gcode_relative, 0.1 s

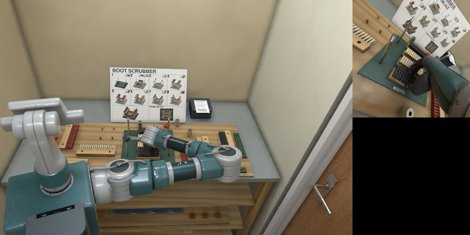R 379 -350 70, 0 -1 -100, 95 -30 0, 27, tips 15 25 124, 24 68 125, 6 68 125, -10 43 56, -22 42 51. Base. Camera -437 -106 996, 70 -32 -64, -36 -93 7

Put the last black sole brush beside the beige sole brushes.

G91 G1 X0.0 Y0.1 Z-0.6 A0.0 B0.0 C0.0 S12.5
